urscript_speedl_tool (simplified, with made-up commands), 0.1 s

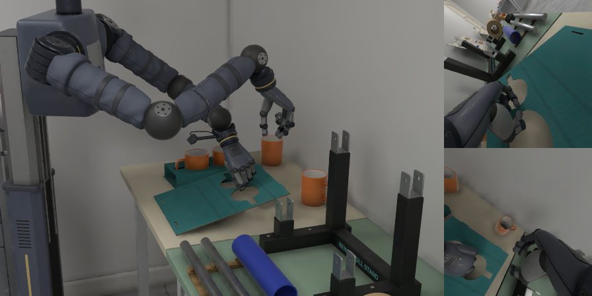R 140 516 1673, -18 98 -6, 93 19 32, 26, tips 15 26 125, 24 67 126, 6 67 125, -10 40 66, -21 39 60. L 57 720 1755, 23 97 8, -33 0 94, 1, tips 18 -34 107, 20 -57 108, 6 -43 67, -9 -40 60, -21 -40 54. Base. Camera 1622, 0 32 95, 100 0 0

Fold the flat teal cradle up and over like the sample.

right: speedl(in_tool([-0.009, -0.015, -0.008, 0.17, 0.08, -0.03]), a=5)
right: rq_move(187)
right: set_thumb([0.000, 0.000, 0.000])
right: set_index([0.000, 0.000, 0.000])
right: set_middle([0.000, 0.000, 0.000])
right: set_ring([0.000, 0.000, 0.000])
right: set_little([0.000, 0.000, 0.000])
left: speedl(in_tool([0.004, 0.004, -0.162, -0.02, -0.64, -0.01]), a=5)
left: rq_move(254)
left: set_thumb([0.011, -0.019, -0.010])
left: set_index([0.004, 0.021, -0.001])
left: set_middle([0.000, 0.000, -0.010])
left: set_ring([0.001, -0.009, -0.026])
left: set_little([0.000, 0.000, 0.000])
set_base([0.000, 0.000, 0.00])
